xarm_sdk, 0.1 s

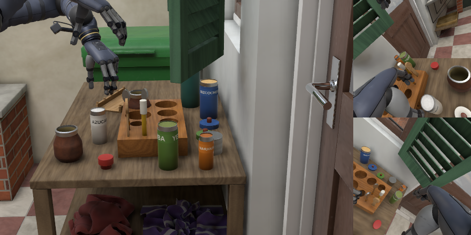R 494 -119 1082, 0 0 -100, 100 0 0, 96, tips 15 -12 123, 21 106 124, 4 106 125, -13 107 122, -28 104 102. L 464 68 905, -5 -5 -100, -71 71 -1, 68, tips 15 -6 125, 23 -89 126, 7 -90 126, -10 -40 65, -22 -39 59. Base. Camera 660 -1322 1321, 2 94 -35, 100 -3 -1
right.set_servo_cartesian([494.2, -119.2, 1082.2, -179.9, 0.0, 90.0])
right.set_gripper_position(850)
right.move_thumb(14.9, -12.1, 123.0)
right.move_index(21.1, 105.7, 124.2)
right.move_middle(4.0, 106.3, 125.3)
right.move_ring(-12.5, 106.7, 121.6)
right.move_little(-28.1, 104.4, 102.2)
left.set_servo_cartesian([463.7, 68.4, 905.2, -179.7, -4.0, -135.0])
left.set_gripper_position(602)
left.move_thumb(15.0, -6.4, 125.2)
left.move_index(23.4, -89.4, 125.9)
left.move_middle(6.6, -89.6, 125.5)
left.move_ring(-9.8, -40.2, 65.2)
left.move_little(-21.5, -39.0, 58.9)
base.move(0.0, 0.0, 0.0)

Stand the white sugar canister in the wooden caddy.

right.set_servo_cartesian([494.7, -119.2, 1082.0, -180.1, 0.0, 90.0])
right.move_thumb(14.9, -12.0, 123.1)
left.set_servo_cartesian([454.7, 70.5, 869.2, -180.3, -0.7, -135.0])
left.set_gripper_position(625)
left.move_thumb(15.1, -3.2, 124.3)
left.move_index(23.4, -91.1, 125.8)
left.move_middle(6.6, -90.6, 125.5)
left.move_ring(-10.0, -40.4, 65.9)
left.move_little(-21.0, -39.5, 59.4)
base.move(0.1, 0.0, 0.0)
